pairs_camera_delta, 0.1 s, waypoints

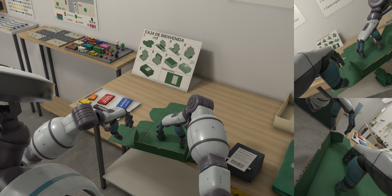R 110 193 1357, 2 84 54, -82 -29 49, 85, tips 20 5 153, 30 112 155, 6 108 154. L -101 146 1340, 28 68 68, -49 71 -51, 54, tips 21 -22 153, 30 -96 155, 6 -96 155. Base. Camera 898, -1 -85 -52

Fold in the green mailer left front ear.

R: position x=+1 y=+13 z=+7 rotation rx=-0.5 ry=+0.5 rz=+0.3 grip=-2 thumb thumb_x=+2 thumb_y=+2 thumb_z=+0 index index_x=+1 index_y=-2 index_z=+0 middle middle_x=-1 middle_y=+2 middle_z=+1 | L: position x=+0 y=+1 z=+3 rotation rx=-0.2 ry=-0.3 rz=+0.1 grip=+8 thumb thumb_x=+0 thumb_y=+5 thumb_z=+0 index index_x=+0 index_y=-4 index_z=+0 middle middle_x=+0 middle_y=-4 middle_z=+0 | base forward=+1 left=+0 turn_left=+0.0
